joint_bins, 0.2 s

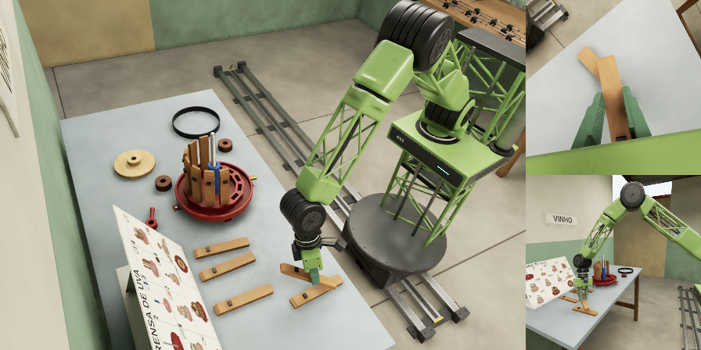R joints -11 48 97 27 42 20, 857 234 869, -12 29 -95, 52 83 19, 29. Torso joints 638. Base. Camera 1349 597 1819, -44 -57 -70, -83 56 7

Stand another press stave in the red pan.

136 116 154 147 77 109 36 128 128 128 128
